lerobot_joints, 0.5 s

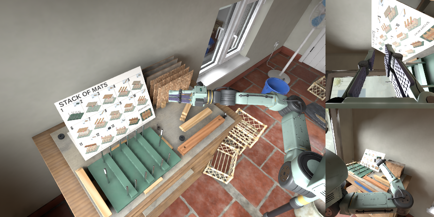R joints 64 95 -76 120 58 -21 -50, 812 139 264, 73 68 -11, -4 -11 -99, 22. Torso joints 618. Base. Camera 434 646 891, 42 -50 -76, -68 -73 11
{"j1.pos": 64.3, "j2.pos": 95.4, "j3.pos": -76.4, "j4.pos": 120.0, "j5.pos": 58.1, "j6.pos": -20.8, "j7.pos": -49.8, "grip.pos": 18, "t1.pos": 617.9, "forward.pos": 0.0, "left.pos": 0.0, "turn_left.pos": 0.0}

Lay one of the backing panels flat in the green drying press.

{"j1.pos": 64.3, "j2.pos": 95.4, "j3.pos": -76.3, "j4.pos": 120.0, "j5.pos": 58.1, "j6.pos": -20.7, "j7.pos": -49.8, "grip.pos": 18, "t1.pos": 618.0, "forward.pos": 144.7, "left.pos": 3.9, "turn_left.pos": -9.8}
